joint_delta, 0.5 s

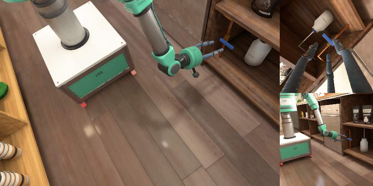R joints -26 98 30 33 110 61 108, 635 569 328, 2 93 -36, 0 -36 -93, 61. Torso joints 101. Camera 1023 31 1113, -47 10 -88, 53 83 -18

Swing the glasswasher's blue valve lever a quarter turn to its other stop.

R511490506511489508496567
